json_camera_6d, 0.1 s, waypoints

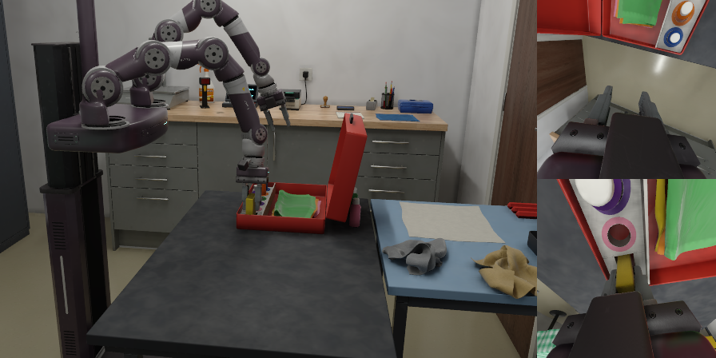R -53 84 1597, -4 99 9, 99 5 -12, 28. L 43 -198 1890, 33 89 31, -94 27 22, 49. Base. Camera 586, 1 -96 -28
{"right": {"position": [-0.053, 0.084, 1.597], "rotation": [0.125, -0.086, 0.988, 0.991, 0.055, -0.121], "gripper": 0.028}, "left": {"position": [0.043, -0.198, 1.890], "rotation": [-0.112, 0.360, -0.926, -0.938, 0.269, 0.218], "gripper": 0.049}, "base": [0.000, 0.000, 0.000]}

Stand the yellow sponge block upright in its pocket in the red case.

{"right": {"position": [-0.053, 0.087, 1.598], "rotation": [0.125, -0.087, 0.988, 0.991, 0.053, -0.121], "gripper": 0.025}, "left": {"position": [0.043, -0.199, 1.890], "rotation": [-0.112, 0.360, -0.926, -0.938, 0.269, 0.218], "gripper": 0.049}, "base": [0.000, 0.000, -0.001]}
